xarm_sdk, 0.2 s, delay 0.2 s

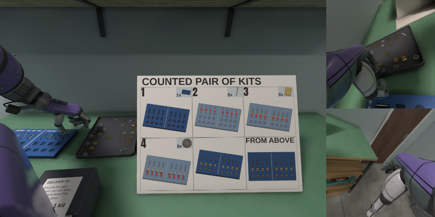R 332 -398 239, 17 0 -98, 98 0 17, 96, tips 15 -12 123, 21 106 124, 4 106 125, -13 107 122. L 302 618 39, 9 -3 -100, -93 35 -10, 12, tips 18 -28 106, 17 -66 108, 7 -43 73, -10 -40 66. Base. Head 45 27. Camera 194 65 369, 63 63 -45, 71 -71 0
right.set_servo_cartesian([332.1, -397.9, 239.2, 170.0, 0.1, 90.2])
right.set_gripper_position(850)
right.move_thumb(15.0, -12.1, 123.1)
right.move_index(21.1, 105.7, 124.2)
right.move_middle(4.0, 106.4, 125.3)
right.move_ring(-12.5, 106.8, 121.6)
left.set_servo_cartesian([302.2, 618.1, 39.0, -174.5, 0.3, -110.2])
left.set_gripper_position(108)
left.move_thumb(17.7, -27.6, 106.3)
left.move_index(17.4, -66.1, 108.1)
left.move_middle(6.6, -43.4, 73.3)
left.move_ring(-9.9, -40.2, 65.6)
base.move(0.0, 0.0, 0.0)
head.move(45.1, 26.5)

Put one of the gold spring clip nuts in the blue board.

right.set_servo_cartesian([332.2, -397.9, 239.1, 169.9, 0.0, 90.2])
right.move_thumb(14.9, -12.0, 123.1)
right.move_index(21.1, 105.6, 124.3)
right.move_middle(3.9, 106.3, 125.3)
right.move_ring(-12.6, 106.7, 121.6)
left.set_servo_cartesian([328.6, 575.4, 34.8, -177.6, 0.1, -86.5])
left.set_gripper_position(107)
left.move_thumb(17.7, -27.5, 106.2)
left.move_index(17.3, -65.5, 108.0)
left.move_middle(6.6, -43.3, 74.0)
left.move_ring(-9.9, -39.9, 65.4)
